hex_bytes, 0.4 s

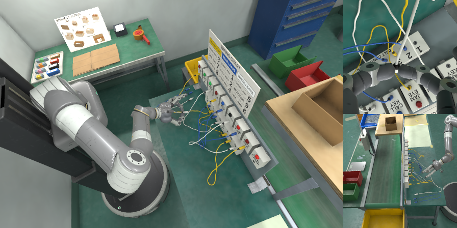R -41 866 579, 72 58 38, -5 -51 86, 4, tips 0 -20 160, 30 93 176, 0 8 162, -30 94 177. Base. Camera 1781, -11 83 54, 99 13 0

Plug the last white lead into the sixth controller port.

6AB61EA1D682782A8CFFF80083F7DF8008008008007AD7BA800813801800800800
